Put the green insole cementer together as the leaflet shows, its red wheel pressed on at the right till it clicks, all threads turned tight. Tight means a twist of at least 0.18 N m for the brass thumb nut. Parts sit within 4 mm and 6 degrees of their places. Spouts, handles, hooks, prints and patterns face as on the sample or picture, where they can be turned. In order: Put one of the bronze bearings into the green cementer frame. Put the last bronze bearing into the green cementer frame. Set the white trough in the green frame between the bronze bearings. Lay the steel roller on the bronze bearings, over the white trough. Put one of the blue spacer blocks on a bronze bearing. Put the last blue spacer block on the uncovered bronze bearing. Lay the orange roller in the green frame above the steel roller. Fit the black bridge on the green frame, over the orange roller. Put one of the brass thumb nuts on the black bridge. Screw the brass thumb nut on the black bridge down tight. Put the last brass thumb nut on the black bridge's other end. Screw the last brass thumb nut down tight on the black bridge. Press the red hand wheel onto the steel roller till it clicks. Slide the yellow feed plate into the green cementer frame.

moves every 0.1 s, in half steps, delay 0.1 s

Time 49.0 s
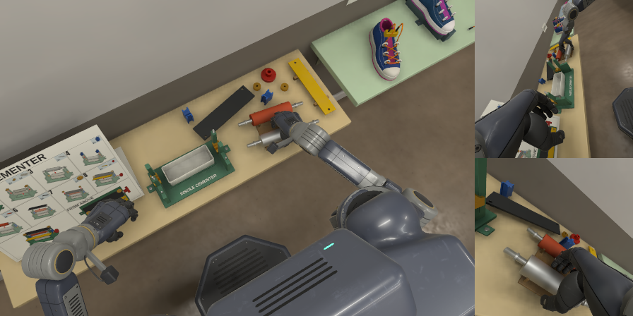C571 R541756358500600500465500594058t515511625i521584625m504583625r487584622l472586609e613707285 L434715279500600500449500414034t515478625i521429626m504429626r488428622l473426609e422707195

Rt500505500i500495500m500495500r500495500l500494500
Ri500495500m500495500r500495500l500494500
Rt500504500i500495500m500495500r500495500l500494500
Rt500504500i500495500m500495500r500495500l500494500
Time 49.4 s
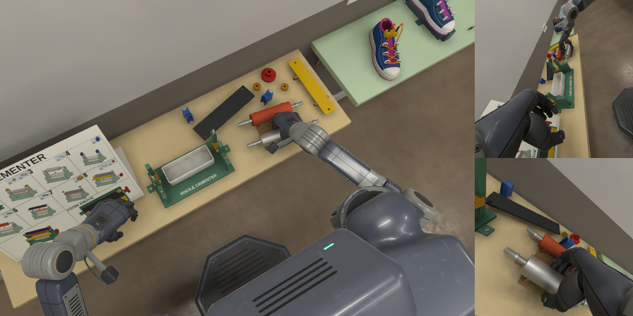C571 R541756358500600500465500594047t515516625i521578626m504578625r487579622l472579609e613707285 L434715279500600500449500414034t515478625i521429626m504429626r488428622l473426609e422707195

Rt500504500i500495500m500495500r500495500l500494500
Rt500504500i500494500m500495500r500494500l500494500
Rt500505500i500497500m500499500r500494500l500494500
Rt500501500i500499500r500499500l500497500
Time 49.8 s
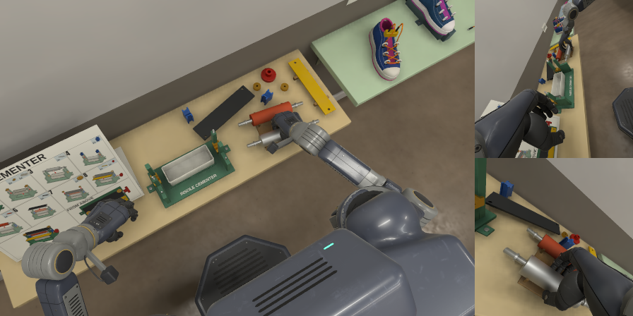C571 R541756358500600500465500594040t515519625i521573626m504574626r487573622l472571609e613707285 L434715279500600500449500414034t515478625i521429626m504429626r488428622l473426609e422707195

Rt501518496i500491498m500495498r500497499
Rt503534489i499482495m500490497r501495498
Rt504543482i499476493m500487496r501493498
R501498498500500500500i499476493
Rt505543482i499474492m501485496l500498500
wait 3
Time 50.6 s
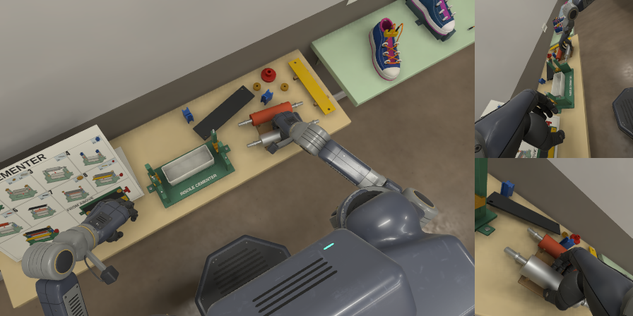C571 R541756358500600500464500593036t515522624i520572625m504573626r488573622l472568609e613707285 L434715279500600500449500414034t515478625i521429626m504429626r488428622l473426609e422707195

R503476499l501498500
R501450498
R493420496e509480530
R483402490e504476546
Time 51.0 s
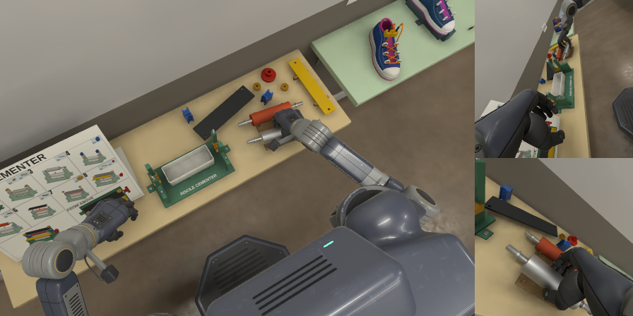C571 R541748358500600500465500594036t517522625i520572625m504572626r488571621l473567609e615705288 L434715279500600500449500414034t515478625i521429626m504429626r488428622l473426609e422707195

R467392486500498500500e490482559
R452398480500496500500e480482569
R442410477t501543481e469482581
R438418475501496498500e463480587
